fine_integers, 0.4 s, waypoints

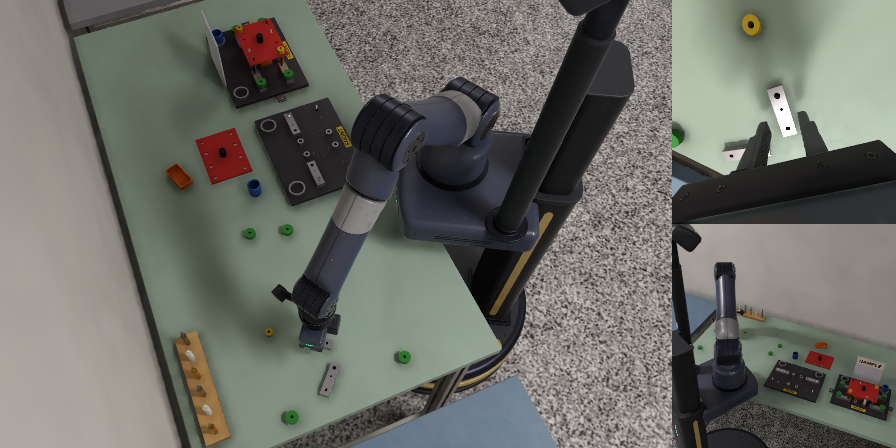R 313 413 862, 1 0 -100, -11 -99 0, 36. Base. Camera 214 857 2134, 6 -49 -87, -99 -12 -1
31316,41296,86218,31371,-1660,136,3629,0,0,0

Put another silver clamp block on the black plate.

31208,41763,85946,31418,-1600,112,3629,22,-10,-2
